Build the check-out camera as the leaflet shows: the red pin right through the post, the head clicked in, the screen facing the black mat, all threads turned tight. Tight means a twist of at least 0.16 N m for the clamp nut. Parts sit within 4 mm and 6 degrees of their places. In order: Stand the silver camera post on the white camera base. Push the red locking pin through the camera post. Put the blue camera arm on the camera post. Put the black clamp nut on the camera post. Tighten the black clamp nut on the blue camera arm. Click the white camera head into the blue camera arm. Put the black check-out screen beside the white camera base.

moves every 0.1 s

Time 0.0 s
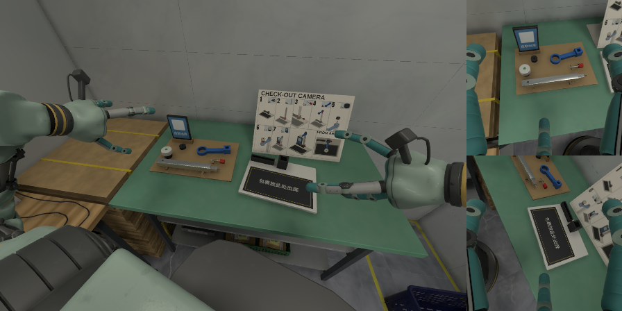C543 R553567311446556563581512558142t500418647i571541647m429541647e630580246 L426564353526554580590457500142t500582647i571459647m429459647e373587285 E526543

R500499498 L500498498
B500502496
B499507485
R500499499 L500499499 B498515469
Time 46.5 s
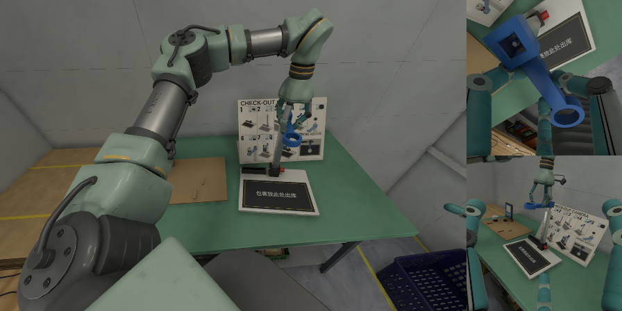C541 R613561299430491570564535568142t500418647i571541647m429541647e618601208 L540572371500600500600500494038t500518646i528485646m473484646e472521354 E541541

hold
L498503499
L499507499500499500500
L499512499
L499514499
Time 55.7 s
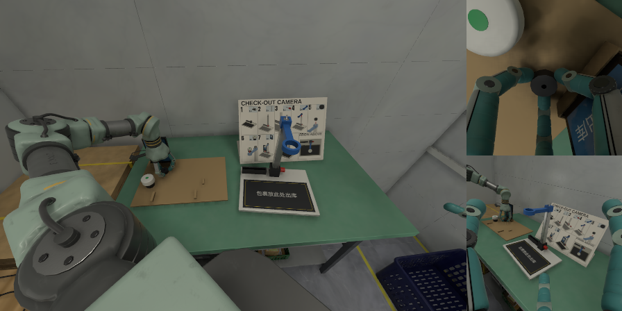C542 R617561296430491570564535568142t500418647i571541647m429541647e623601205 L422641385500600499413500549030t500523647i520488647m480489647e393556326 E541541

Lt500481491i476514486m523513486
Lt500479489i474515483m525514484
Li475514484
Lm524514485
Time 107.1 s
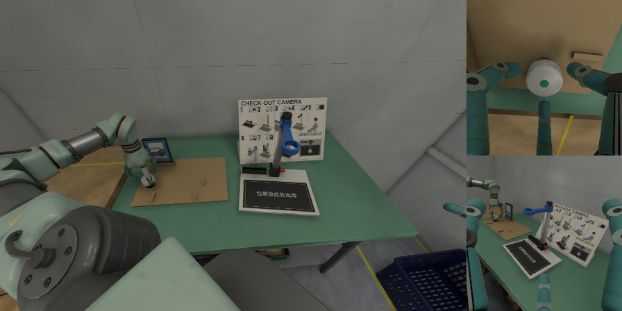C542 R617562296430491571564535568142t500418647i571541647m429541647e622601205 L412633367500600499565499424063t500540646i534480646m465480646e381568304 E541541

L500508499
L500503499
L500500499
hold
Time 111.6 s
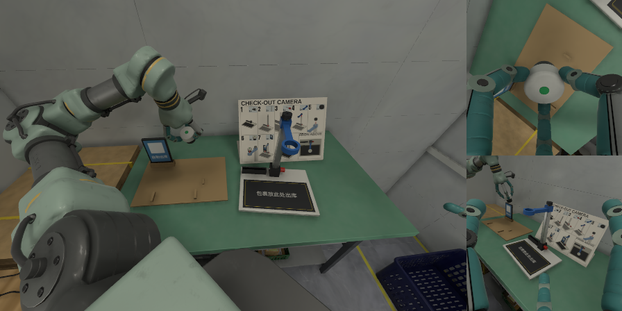C542 R617561296430491570564535568142t500418647i571541647m429541647e622601205 L465578369507590542592511462043t500529646i524485646m473484646e397551329 E541541

L556458495507488493500e546455535
L559465493502487493500
L562472489497486494500
L565479486491485494500
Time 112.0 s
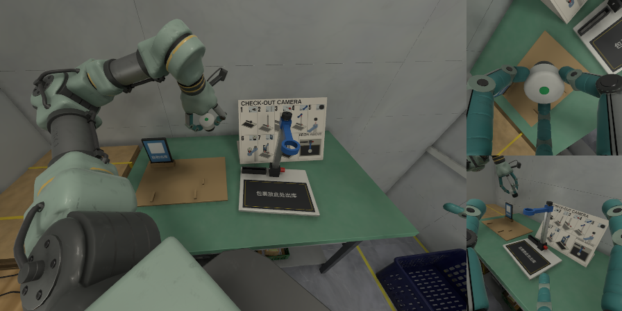C542 R617562296430491571564535568142t500418647i571541647m429541647e622601205 L483566368507588547597505476043t500529646i524485646m473484646e412537340 E541541

L567485483487485494500
L568489482484485494500
L568491481483485495500
L569492481483484496500
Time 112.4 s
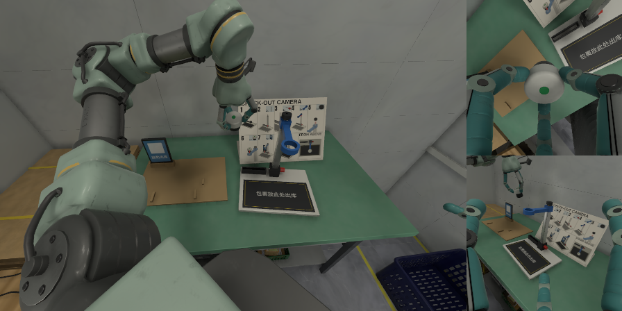C541 R614562299430491570564535568142t500418647i571541647m429541647e618601209 L500563366505594535600497493043t500529646i524485646m473484646e430527352 E541541

L569492481484484497500
L569492481484483497500
L567492481484484497500
L562496483485485498500
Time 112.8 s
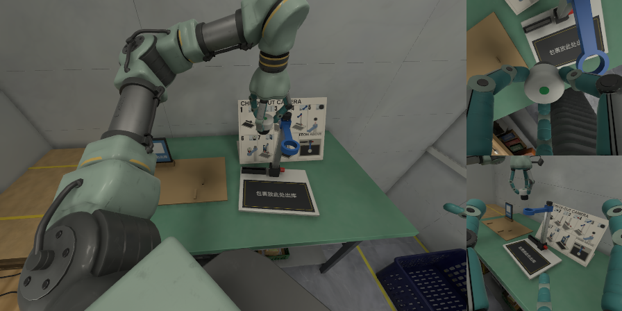C541 R614562299430491570564535568142t500418647i571541647m429541647e618601208 L522561360503598518599495512043t500529646i524485646m473484646e453523355 E541541

L554500485487487498500
L542505489490490499500
L529508491493492499500
L516509495
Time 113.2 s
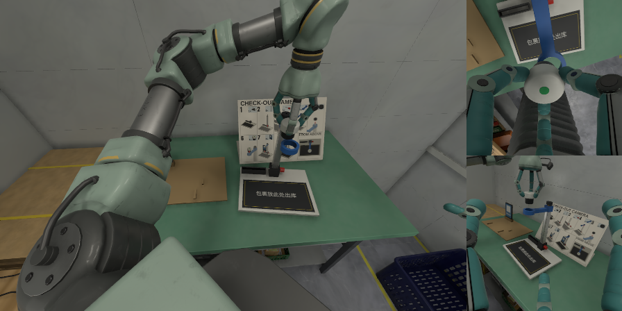C541 R613562299430491570564535568142t500418647i571541647m429541647e618601208 L536561356503600506597496524043t500529646i524485646m473484646e468524355 E541541

L507509497498498499500
hold
L499503499
hold
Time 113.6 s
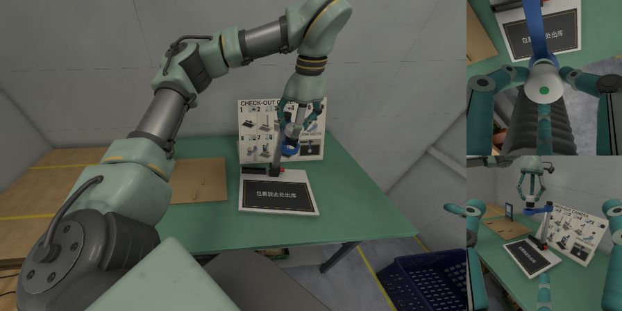C541 R613562299430491570564535568142t500418647i571541647m429541647e618601208 L539564355503600504596496527043t500529646i524485646m473484646e470527356 E541541

hold
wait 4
L497499500
hold
hold
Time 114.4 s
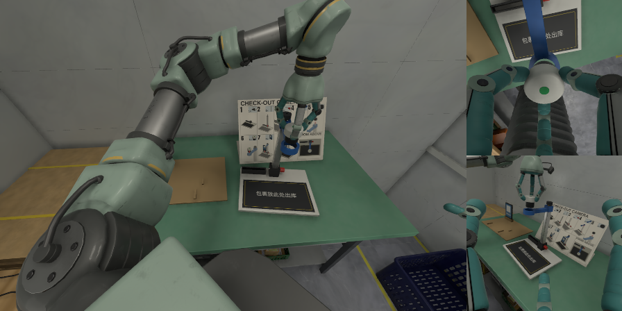C541 R613562299430491570564535568142t500418647i571541647m429541647e618601208 L539565355503600504596496527043t500529646i524485646m473484646e470527356 E541541

hold
hold
L500500498
L500501497499500501500
L501503497
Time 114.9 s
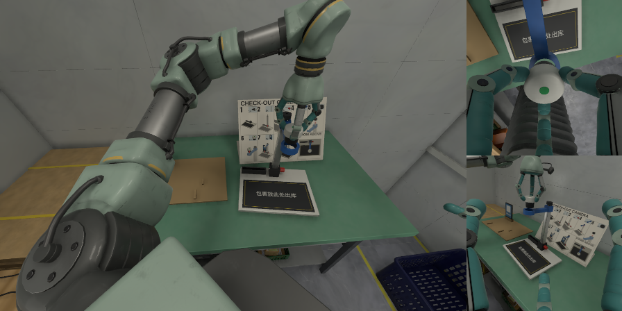C541 R613562299430491570564535568142t500418647i571541647m429541647e618601208 L539565355503600503596496527043t500529646i524485646m473484646e470527356 E541541

L500503497
L500503498499500501500
hold
hold
